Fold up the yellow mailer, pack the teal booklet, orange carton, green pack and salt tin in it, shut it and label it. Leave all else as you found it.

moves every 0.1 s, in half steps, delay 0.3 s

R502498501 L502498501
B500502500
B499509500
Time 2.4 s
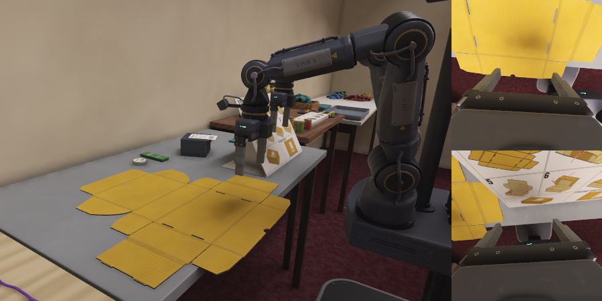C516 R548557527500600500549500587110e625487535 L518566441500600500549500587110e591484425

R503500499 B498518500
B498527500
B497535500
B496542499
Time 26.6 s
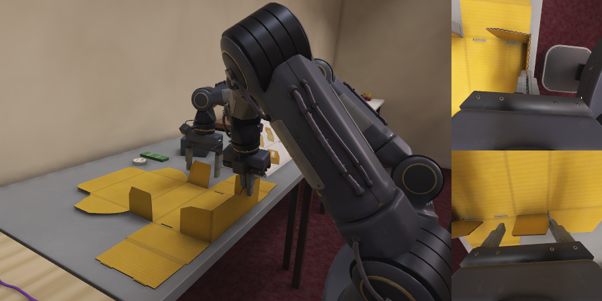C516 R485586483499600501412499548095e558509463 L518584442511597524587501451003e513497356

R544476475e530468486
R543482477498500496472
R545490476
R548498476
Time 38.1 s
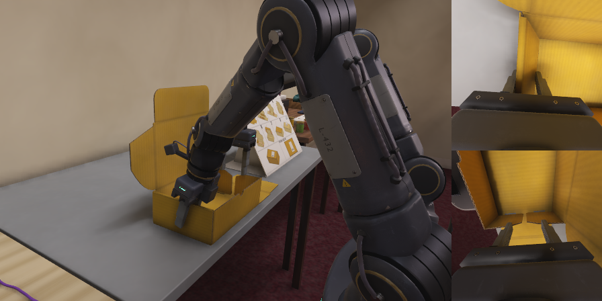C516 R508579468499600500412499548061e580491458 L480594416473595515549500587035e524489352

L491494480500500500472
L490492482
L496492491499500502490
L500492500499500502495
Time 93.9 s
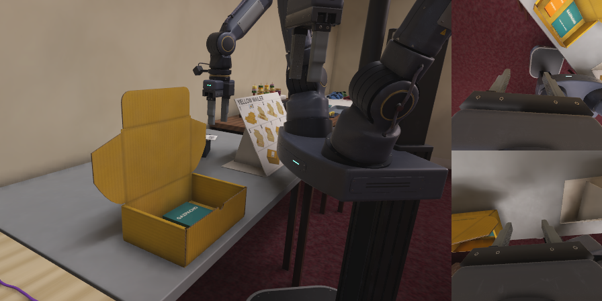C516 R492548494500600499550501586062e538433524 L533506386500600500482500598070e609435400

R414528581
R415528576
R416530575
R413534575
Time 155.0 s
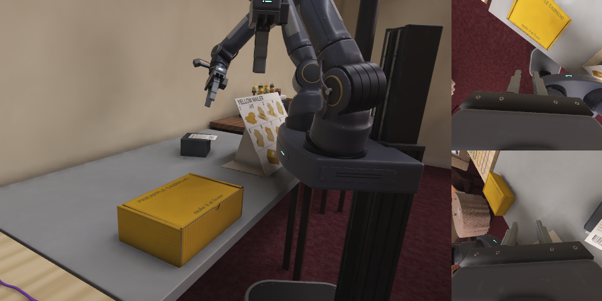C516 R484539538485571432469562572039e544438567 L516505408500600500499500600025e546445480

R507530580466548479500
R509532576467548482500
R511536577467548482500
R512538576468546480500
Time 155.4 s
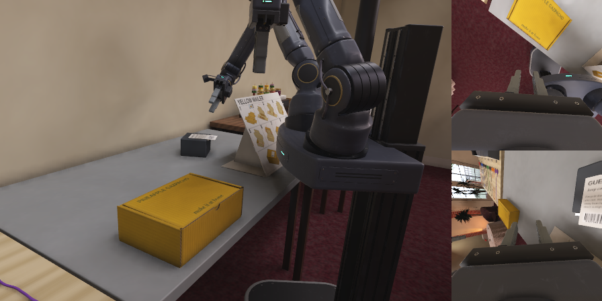C516 R485545556468556424504581558039e536446575 L516505408500600500499500600025e546445480

R513542574468548480500
R516546569468546483500
R520554569472540485500
R520562555485524490500
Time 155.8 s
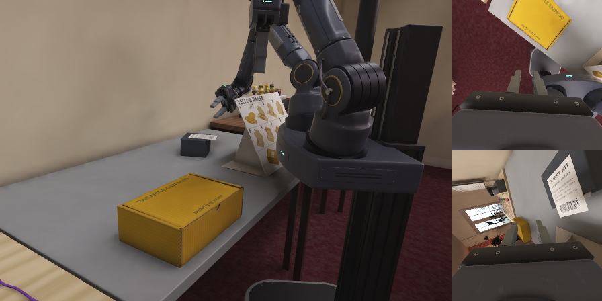C516 R487553573449543426533590530039e532457587 L516505408500600500499500600025e546445480

R518562539495508497500e486564534
R512538519
R506512506
hold
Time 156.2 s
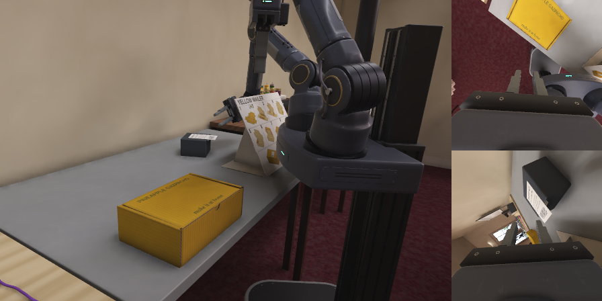C516 R490565587434536435547588502039e531470598 L516505408500600500499500600025e546445480

hold
hold
hold
hold
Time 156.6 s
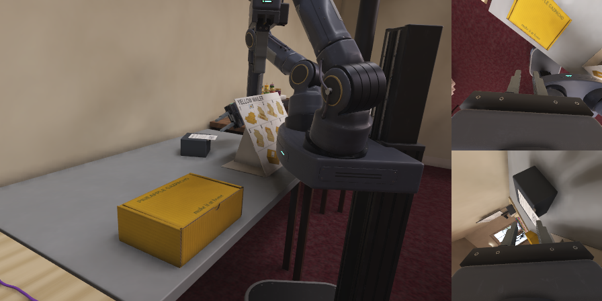C516 R492570590433536435547588501039e530476600 L516505408500600500499500600025e545445480

hold
R500498496
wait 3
R502516501501500503500
R501536503503500507500
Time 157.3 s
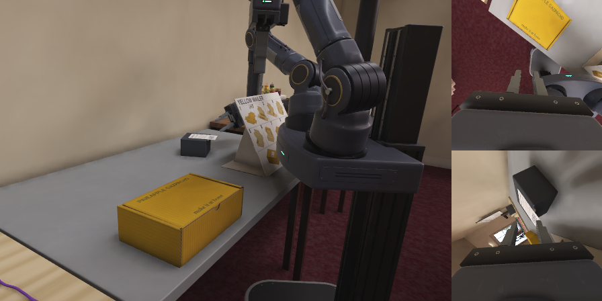C516 R491570589434536435547588501039e529476600 L516505408500600500499500600025e546445480

R501542491502500508500
R500534477
R498520458501502503500
R494506449
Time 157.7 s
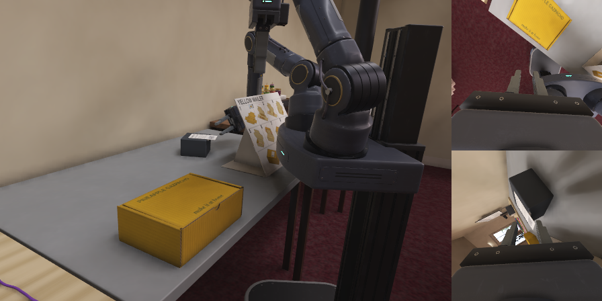C516 R491575590433535435544590502039e529480602 L516505408500600500499500600025e546445480

R494498449500500500500
R494494454
R491492461
R490492470e487492487
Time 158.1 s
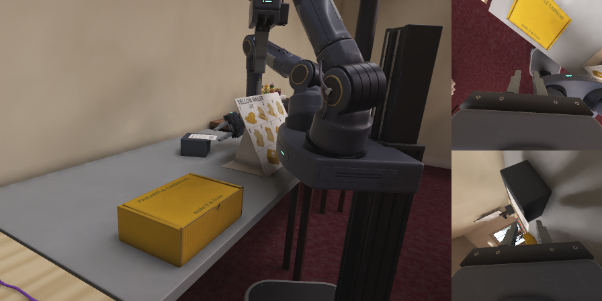C516 R490579581431534435543590502039e527483602 L516505408500600500499500600025e545445480

R494494482
hold
hold
R503498499500500500495
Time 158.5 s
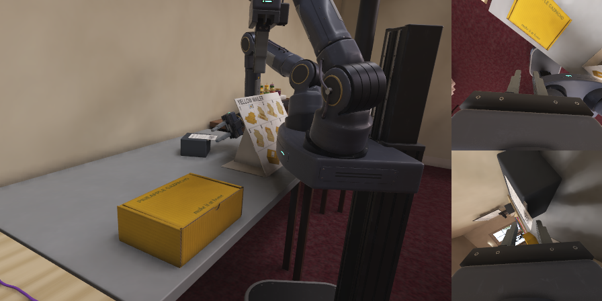C516 R488578574432534435543590502039e525481600 L516505408500600500499500600025e546445480

hold
R502498497500500500495
hold
R501498498
R501498498500500500495
hold
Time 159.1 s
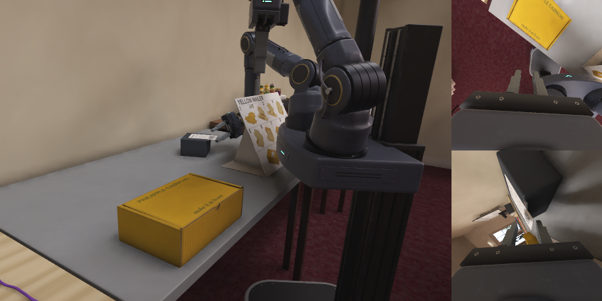C516 R488578574432534435543590502035e525481599 L516505408500600500499500600025e545445480

R503498499502500501495
hold
R501498498500500500500
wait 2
R503498499500500500495
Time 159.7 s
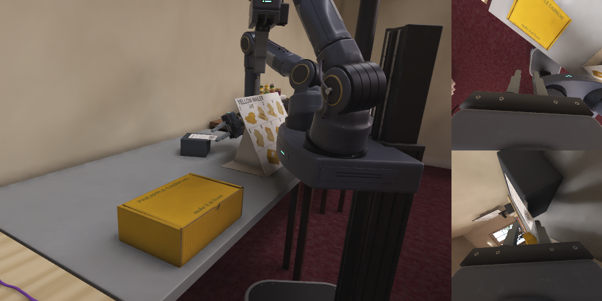C516 R488578574432534435543590502034e525481599 L516505408500600500499500600025e545445480

hold
R503498499500500500495
hold
R501498498500500500495
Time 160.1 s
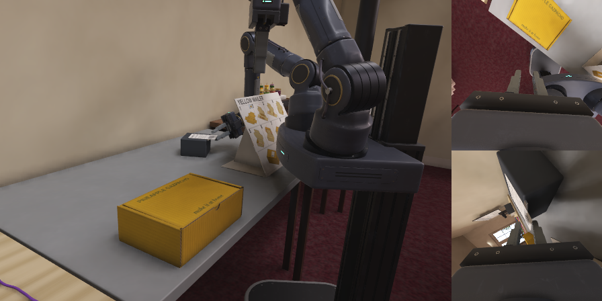C516 R488578574432534435543590502024e525481599 L516505408500600500499500600025e545445480

hold
R502498497502500501496
hold
R501498498500500500497
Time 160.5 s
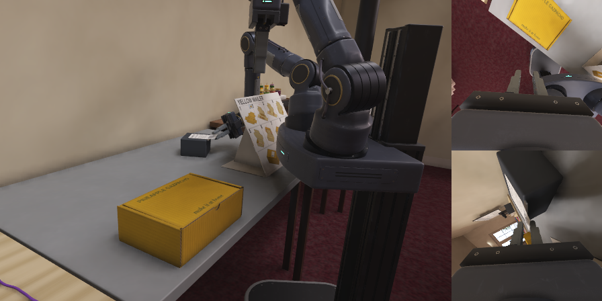C516 R488578574432534435543590502014e525481599 L516505408500600500499500600025e545445480

hold
R501498498500500500497
hold
hold
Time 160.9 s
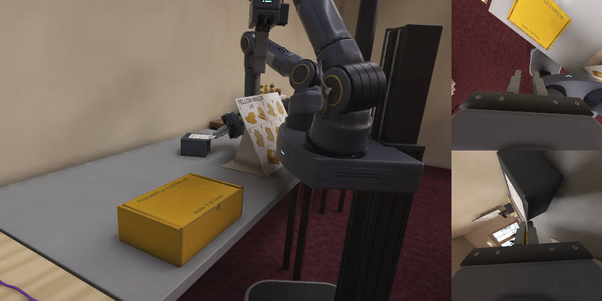C516 R488578574432534435543590502003e525481599 L516505408500600500499500600025e545445480

hold
R501490498501500498500
R498474499499500497500
R497458498498500499500
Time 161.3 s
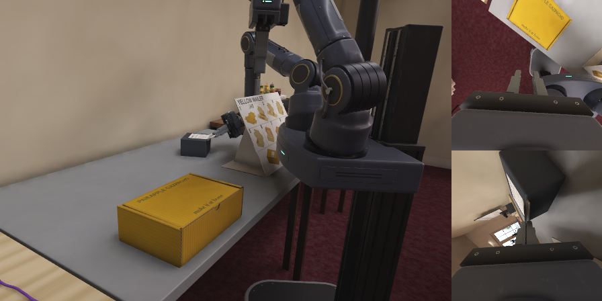C516 R488577574431532435542591501001e525481600 L516505408500600500499500600025e545445480

R494450499498502499500
R491440499497502501500
R486434500
R484432499
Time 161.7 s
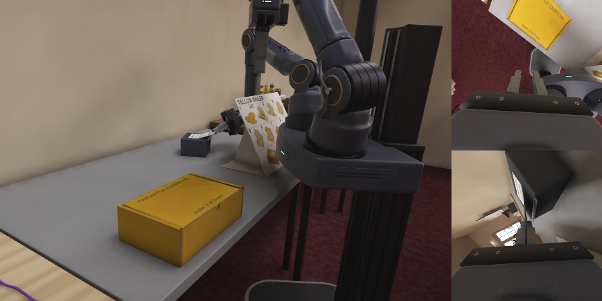C516 R487573574431531435542591499000e526477598 L516505408500600500499500600025e545445480

R487434499500500500500
R492440497
R497450498
R498470499
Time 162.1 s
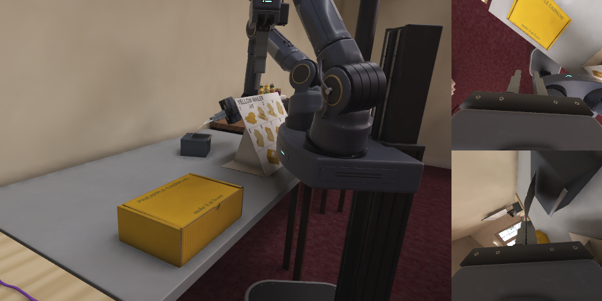C516 R484560574430531435542591497000e530466594 L516505408500600500499500600025e545445480

R501490498
hold
hold
hold
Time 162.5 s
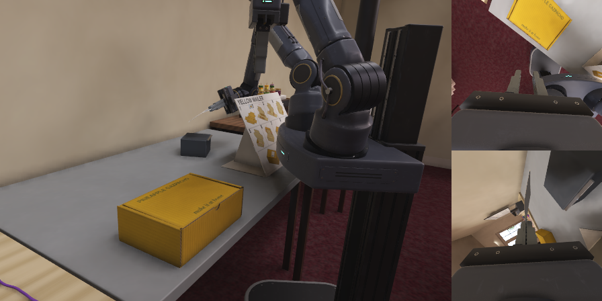C516 R482549574430531435543590497000e535457589 L516505408500600500499500600025e545445480

R499464490
R497430479
R495408466500502500500
R491402457
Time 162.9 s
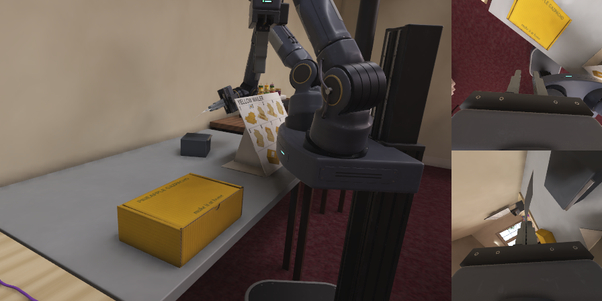C516 R482549574430531435542590497000e535457589 L516505408500600500499500600025e545445480

R486412439499502502500
R480424419499504502500
R477444405
R474456399500504500500
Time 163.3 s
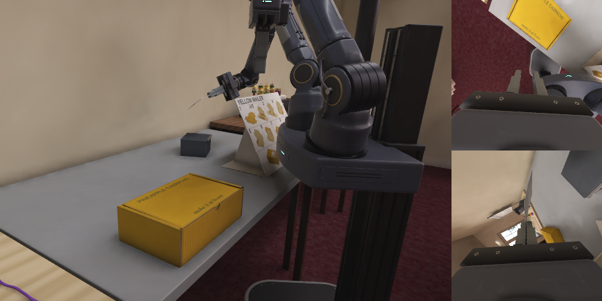C516 R481532568430531436543590496000e545444580 L516505408500600500499500600025e545445480

R471466395500504500500
R473470391499504502500
R474476394499504502500
R475478400500504500500
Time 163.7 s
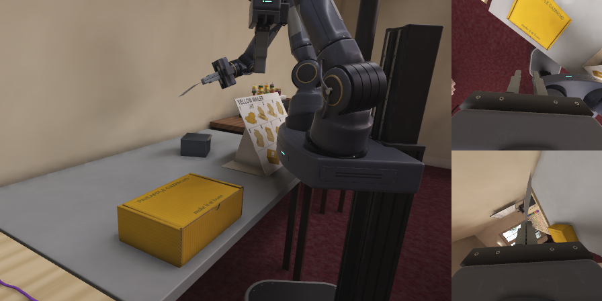C516 R475520549428530438542591495000e557436571 L516505408500600500499500600025e545445480

R477480405500504500500
R481484420
R489490453
hold
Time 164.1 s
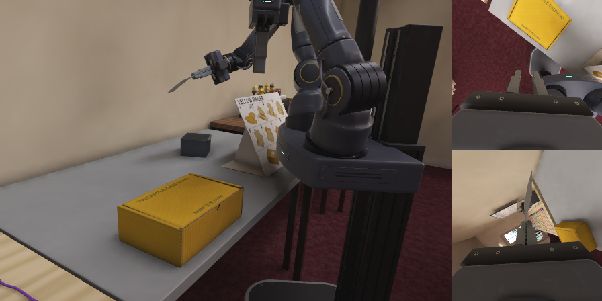C516 R469514527426530440542591493000e559434567 L516505408500600500499500600025e545445480

R503498499499502502500
hold
hold
hold
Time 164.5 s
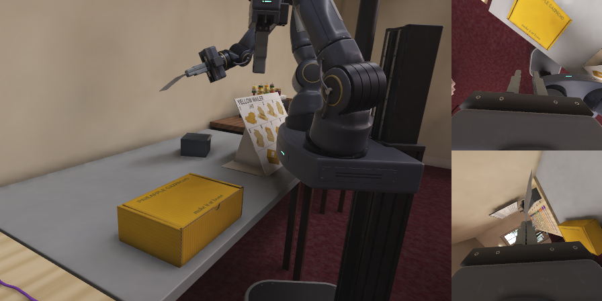C516 R466512516425530441542591493000e557434566 L516505408500600500499500600025e545445480

hold
R502498501
hold
hold
hold
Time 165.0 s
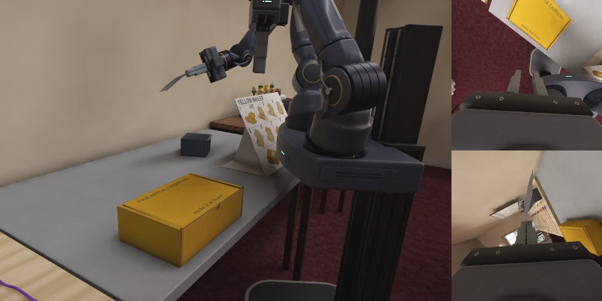C516 R466512516425529441541591492000e556434566 L516505408500600500499500600025e545445480

B500502499
B499507497
B497514494
B495523492
B493531489
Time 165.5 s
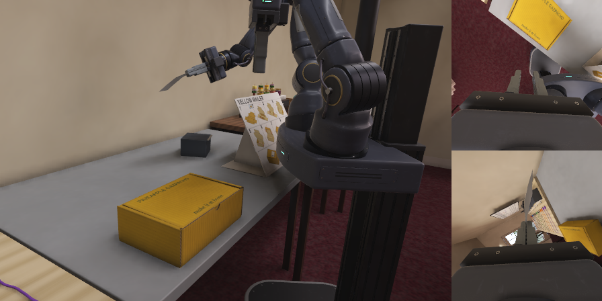C516 R466512516425529441541591492000e556434566 L516505408500600500499500600025e545445480

B492537486
B492544482
B491551480
B489555479
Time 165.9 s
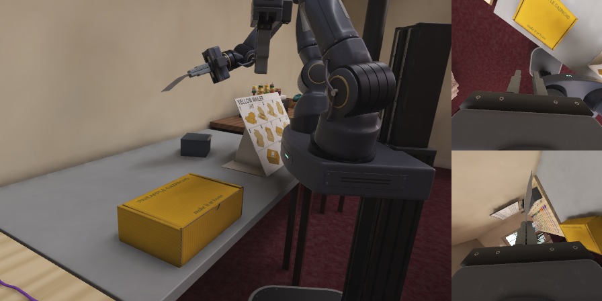C516 R469512508423529443541591491000e560434557 L516505399500600500502500600025e547445472

B488561476
R504498498 B488565475
B488567475
B487570473
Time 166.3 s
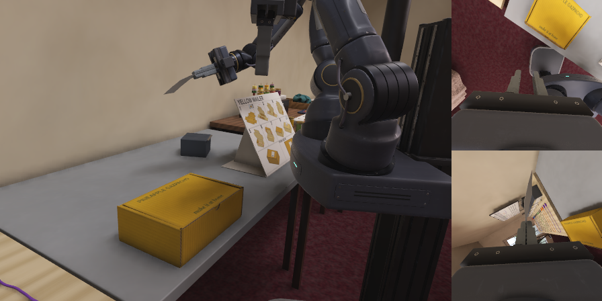C516 R475512494420529448541591488000e568434538 L515505382500600500508500600025e550445453

B487570473
B487571473
B487571472
B487569473
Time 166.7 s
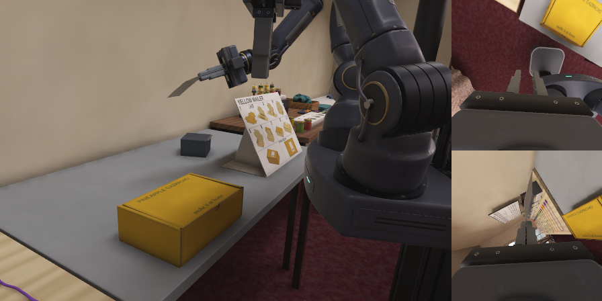C516 R481512473416529455539591485000e577434510 L512505358500600500516500599025e553445428

B487567474
B488565475
B489559477
B489555479
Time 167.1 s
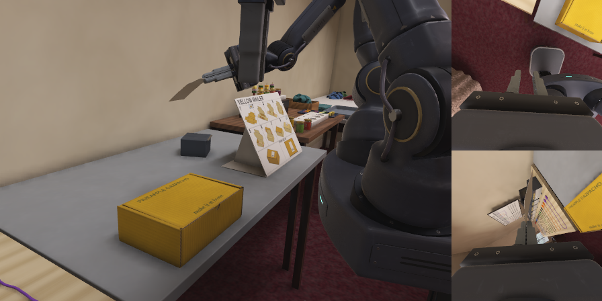C516 R486512452412529461538591482000e585434481 L508505334500600500524500597025e554445401

B490549481
B492542484
B493536486
B494528489
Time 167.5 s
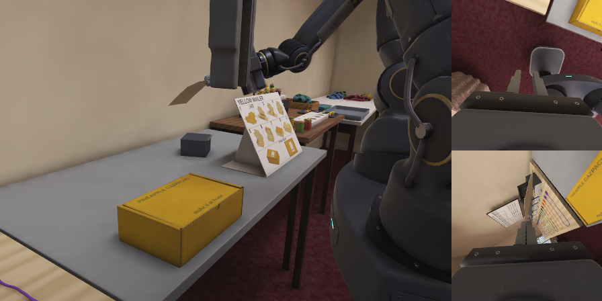C516 R488512433410529468537591480000e589434455 L502505315500600500530500595025e553445377

B496520492
B498513495
hold
hold
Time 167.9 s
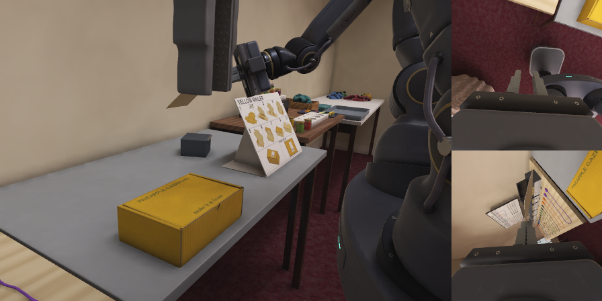C516 R489512423409529471536591478000e591434439 L499505304500600500534500594025e552445363

hold
hold
hold
R500538496
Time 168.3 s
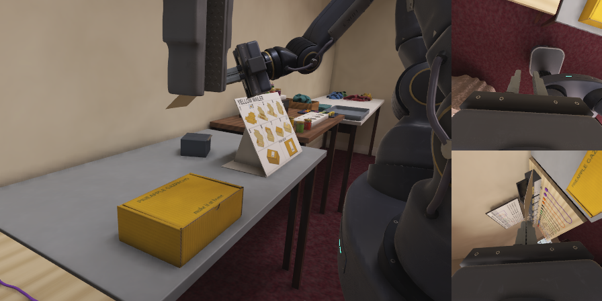C516 R489512422409529472536591478000e591434436 L498505303500600500535500594025e551445360

R499578494
R499604494
R500610493500498500500
R500608493
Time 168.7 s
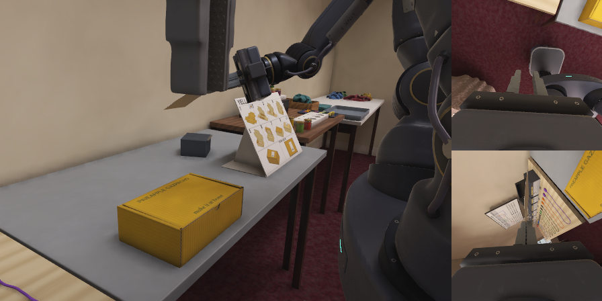C516 R489518421409529471536591478000e589435437 L498505303500600500535500594025e551445360

R500606493
R500590493501500498500
R501570494
R503540495
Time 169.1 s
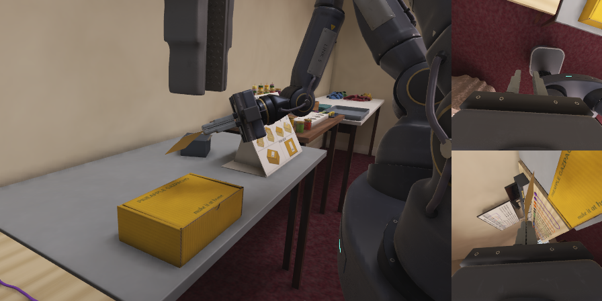C516 R488541420409529471536591478000e564447447 L498505303500600500535500594025e551445360

R501512498
hold
hold
hold
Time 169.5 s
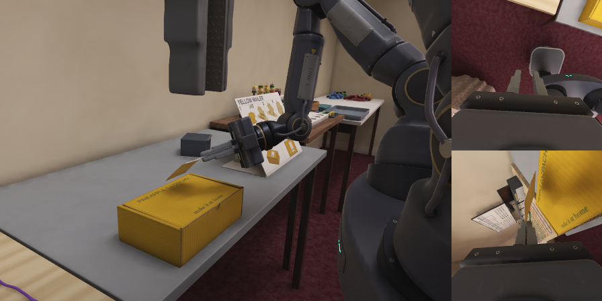C516 R488554420409530471537591479000e551460452 L498505303500600500535500594025e551445360

R499516497502498501500
R497532498502496501500
R498536499
R500528500
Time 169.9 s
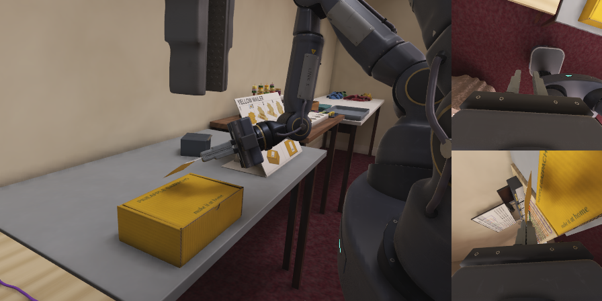C516 R488554420409530471537591479000e550460452 L498505303500600500535500594025e551445360

R504528498
R504528498
R507528497
R513528494
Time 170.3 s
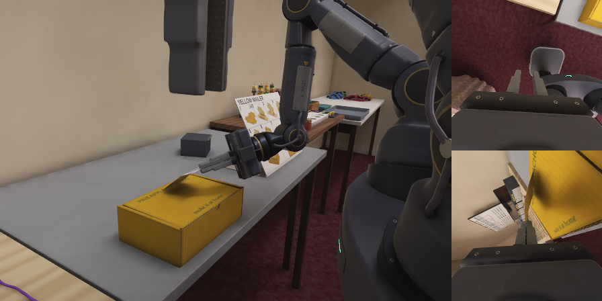C516 R488561419410530469537591480000e546467454 L498505303500600500535500594025e551445360

R515528491
R515528491
R514524492
R511520493500500500514
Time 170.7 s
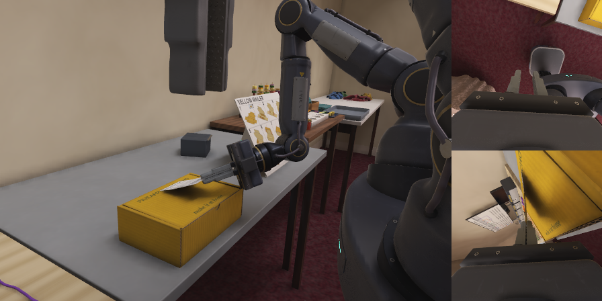C516 R489568419410530469537591480000e542474456 L498505303500600500535500594025e551445360

R506510494
hold
hold
hold
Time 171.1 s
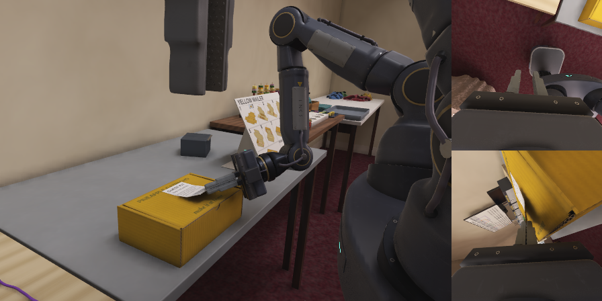C516 R492573417410530469537591480000e539480457 L498505303500600500535500594025e551445360

hold
hold
R500496500
R503494499
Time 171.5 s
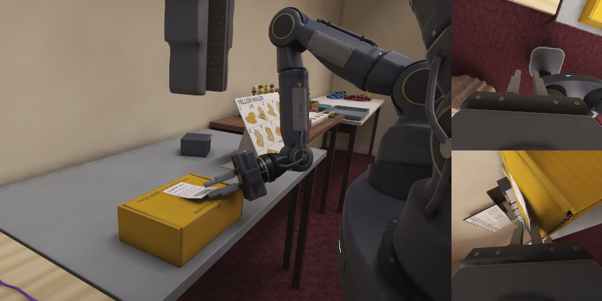C516 R492573417410530469537591480014e539481457 L498505303500600500535500594025e551445360

R509492501
R518490504
R538480512
R552468518503496499500
R543458515514480500500
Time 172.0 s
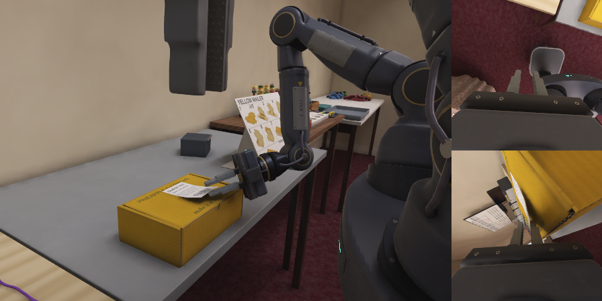C516 R492572417410530469537591480014e540480457 L498505303500600500535500594025e551445360

R522458507527460498500
R503472499535448496500
R496486500540442497500
R492496502543440496500
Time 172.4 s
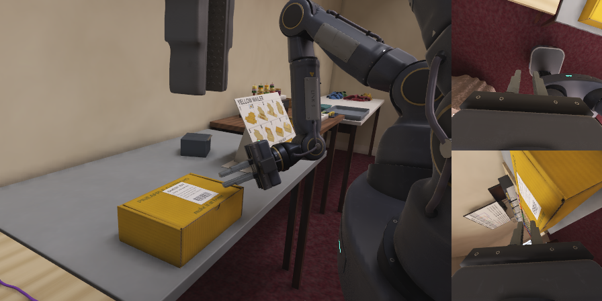C516 R501566421412531465538591486014e547472459 L498505303500600500535500594025e551445360

R492498505541440495500
R488498504544444490500
R483500504545454481500
R475500506542482467500
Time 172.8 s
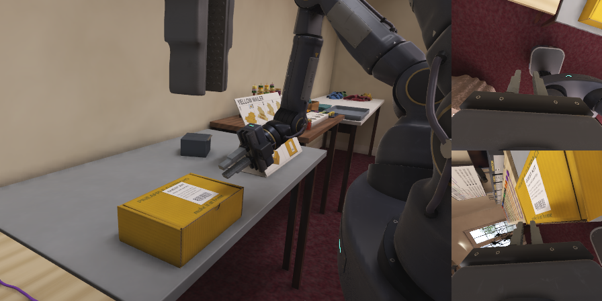C516 R500562421432547444538588528014e551458450 L498505303500600500535500594025e551445360

R467498508536516457500
R466494505526542458500e482470392
R472494504516558463500e479482397
R477496502511564467500
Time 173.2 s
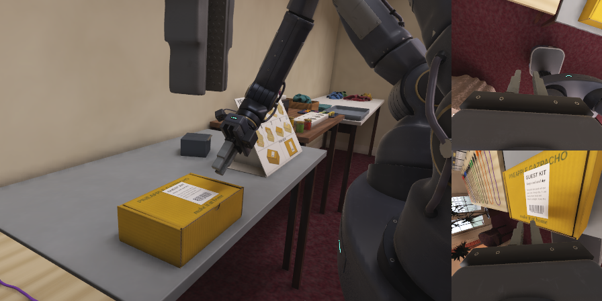C516 R496563423459573445536568563014e549449436 L498505303500600500535500594025e551445360

R481496500509566470500
R482498498505568473500
R484498499505568473500
R484498499505568473500
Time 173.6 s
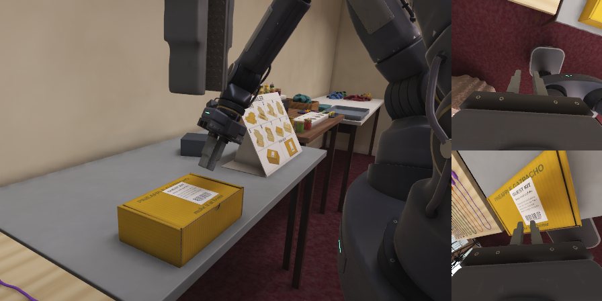C516 R490562424468590470574544551014e545445415 L498505303500600500535500594025e551445360

R485496498507568474500e470546394
R487498499506568475500e469558403
R488502497506566475500
R489516498505560477500
